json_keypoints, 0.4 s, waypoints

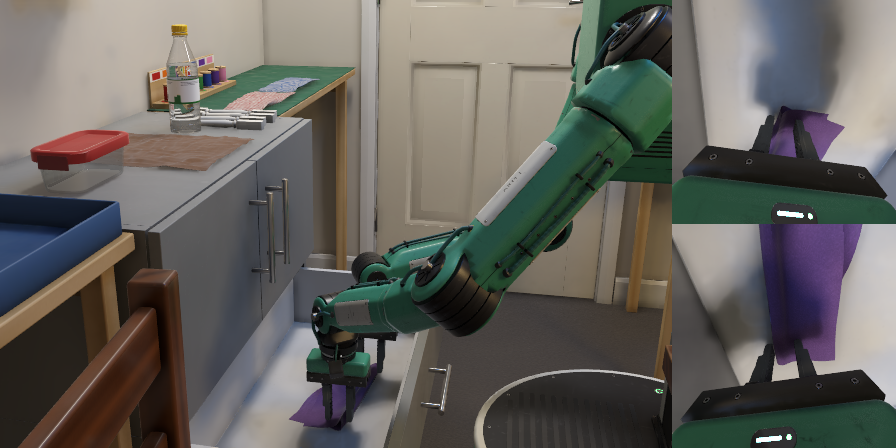R 511 -75 335, 0 0 -100, 100 0 0, 29. L 535 114 333, -1 0 -100, 100 0 -1, 29. Base. Camera 258 1330 1127, 21 -92 -32, -97 -23 0
{"right": {"points": [511.2, -74.8, 454.6, 486.7, -74.9, 334.6, 536.1, -74.9, 334.7]}, "left": {"points": [536.9, 113.8, 452.7, 560.1, 113.8, 332.4, 510.9, 113.7, 333.0]}, "base": [0.0, 0.0, 0.000]}

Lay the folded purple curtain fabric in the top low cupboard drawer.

{"right": {"points": [510.6, -74.8, 454.7, 489.2, -75.0, 334.7, 532.5, -75.0, 334.8]}, "left": {"points": [536.4, 113.7, 452.7, 557.9, 113.9, 332.6, 513.7, 113.8, 332.8]}}
